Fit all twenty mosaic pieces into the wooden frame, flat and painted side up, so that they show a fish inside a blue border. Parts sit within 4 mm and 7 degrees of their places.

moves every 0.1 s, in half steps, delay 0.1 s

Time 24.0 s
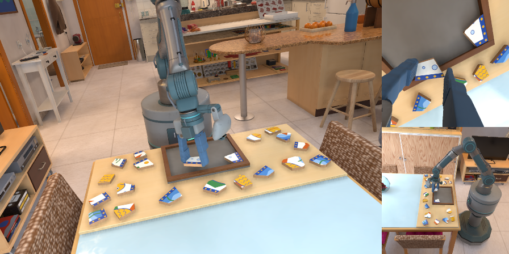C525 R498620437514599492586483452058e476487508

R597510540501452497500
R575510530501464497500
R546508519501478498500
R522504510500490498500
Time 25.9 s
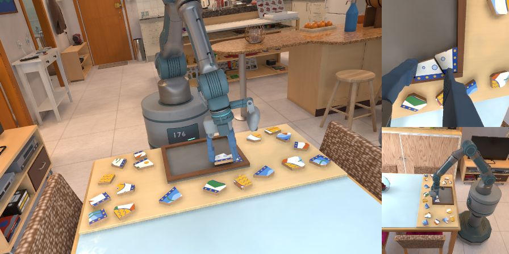C525 R518624445517599498597483485058e487489508

R500506502
R502506502
R502504500500500500510
hold
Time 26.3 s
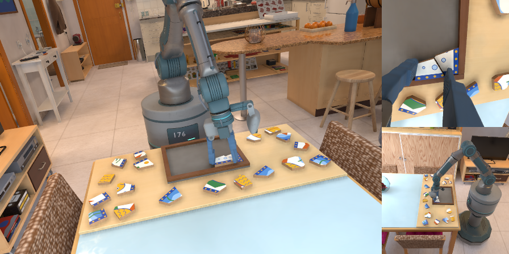C525 R519626445517599498597483485058e488490507

R500498502500500500504
hold
hold
hold
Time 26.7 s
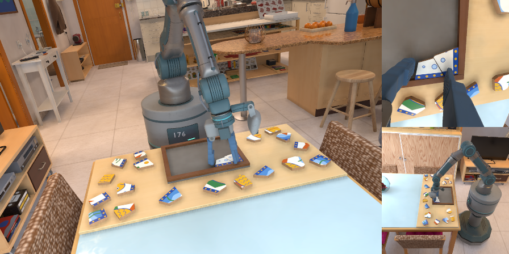C525 R519626445517599498597483485062e488491507

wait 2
R498494502
R498488502
R498480500
R496474499500502500500
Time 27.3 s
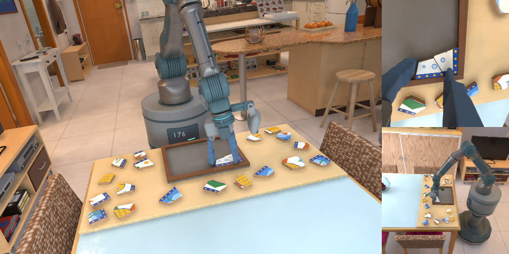C525 R519625445517599498597483485062e488490507

R483474496498506500500
R467476493500512500500
R438484484500522500500
R414492476500532500500
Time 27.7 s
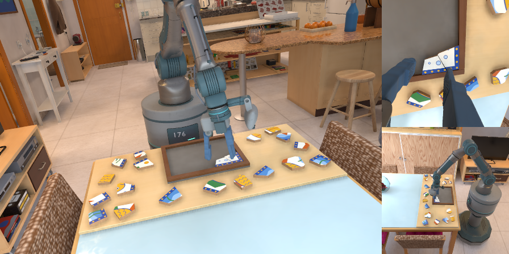C525 R515620444517599497597483481062e485488510

R394496471500538500500
R384498468500542500500
R381498469500544500500
R383498468498544501500
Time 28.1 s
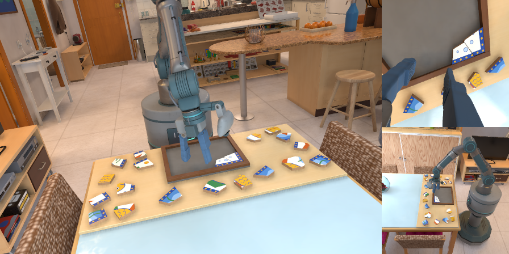C525 R494620437516598493588483455062e475487508

R383498467498542501500
R382498466500542503500
R380500467500544503500
R384500468499544501500
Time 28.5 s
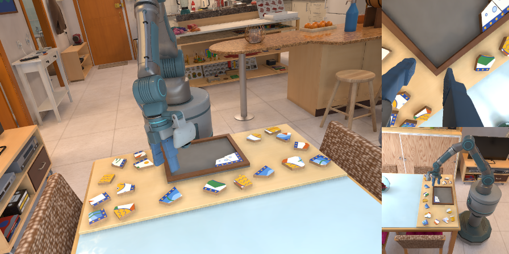C525 R468620430513598488569482429062e463488506

R384504467499542502500
R391506468499540502500
R408508475499536502500
R429508481498528504500
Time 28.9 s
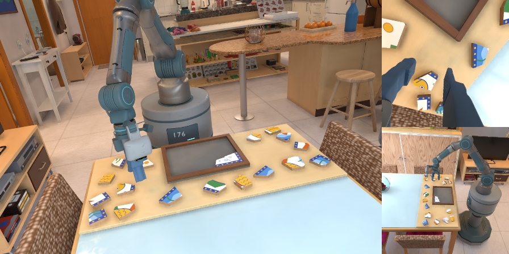C525 R443621423509598485543482411062e452493502

R458506487498516504500
R480504495499508502500
R494500500
hold
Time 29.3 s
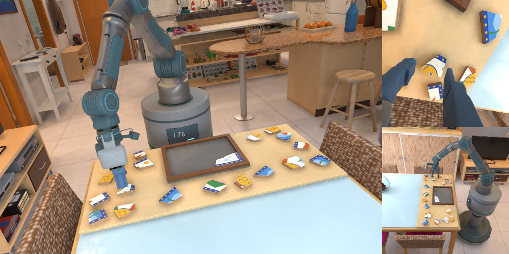C525 R432623420506598483530482406062e447496500

hold
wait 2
R504498501
hold
hold
